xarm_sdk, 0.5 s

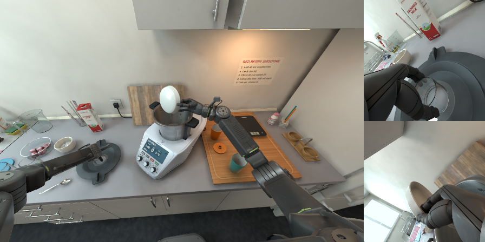R 592 -49 385, -22 96 20, 96 24 -10, 0, tips 14 34 104, 18 45 106, 3 44 105, -10 48 101, -23 38 91. L 585 452 37, 6 6 -100, -64 -77 -9, 53, tips 13 -7 104, 20 -72 105, 5 -72 105, -9 -35 47, -18 -35 43. Base. Head -7 43. Camera 137 -9 707, 72 -9 -68, -12 -99 0
right.set_servo_cartesian([591.6, -48.9, 385.4, -27.6, -77.2, -48.7])
right.set_gripper_position(0)
right.move_thumb(13.7, 33.9, 104.1)
right.move_index(17.6, 45.1, 106.3)
right.move_middle(3.3, 44.0, 104.9)
right.move_ring(-10.3, 48.2, 100.7)
right.move_little(-22.8, 38.1, 91.1)
left.set_servo_cartesian([585.1, 451.7, 37.5, -175.0, -0.2, -39.8])
left.set_gripper_position(557)
left.move_thumb(12.6, -6.8, 104.5)
left.move_index(20.0, -72.3, 105.3)
left.move_middle(5.3, -72.1, 105.2)
left.move_ring(-8.8, -35.3, 46.9)
left.move_little(-18.4, -35.2, 42.7)
base.move(0.0, 0.0, 0.0)
head.move(-6.9, 43.0)

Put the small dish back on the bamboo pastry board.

right.set_servo_cartesian([600.7, -65.8, 388.0, 151.0, -83.2, -227.3])
right.move_thumb(14.7, 66.9, 85.1)
right.move_index(15.5, 21.0, 94.1)
right.move_middle(4.1, 36.9, 101.2)
right.move_ring(-10.0, 46.6, 99.8)
right.move_little(-22.0, 39.6, 91.8)
left.set_servo_cartesian([585.3, 451.9, 37.4, -174.8, -0.3, -39.8])
left.set_gripper_position(400)
left.move_thumb(16.1, -45.7, 94.1)
left.move_index(18.8, -52.6, 103.5)
left.move_middle(4.6, -52.4, 100.6)
left.move_ring(-8.5, -35.0, 47.1)
left.move_little(-18.0, -35.2, 42.6)
base.move(0.1, 0.0, 0.0)
head.move(-6.8, 43.0)
